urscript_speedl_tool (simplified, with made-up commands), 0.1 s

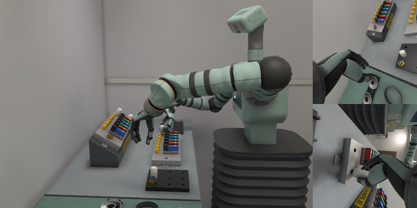R 33 487 1543, -55 77 -31, 51 2 -86, 19, tips 12 23 104, 17 55 105, 3 55 106. L -44 331 927, 0 100 0, 83 0 -56, 25, tips 13 -21 105, 18 -58 105, 3 -58 105. Base. Camera 549, 0 22 97, 100 0 0

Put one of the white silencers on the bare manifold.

right: speedl(in_tool([0.023, 0.005, 0.011, -0.05, -0.05, 0.04]), a=5)
right: rq_move(241)
right: set_thumb([0.000, 0.000, 0.000])
right: set_index([0.000, 0.000, 0.000])
right: set_middle([0.000, 0.000, 0.000])
left: speedl(in_tool([0.000, 0.000, 0.000, 0.00, 0.00, 0.00]), a=5)
left: rq_move(176)
left: set_thumb([0.000, 0.000, 0.000])
left: set_index([0.000, 0.000, 0.000])
left: set_middle([0.000, 0.000, 0.000])
set_base([0.000, 0.000, 0.00])
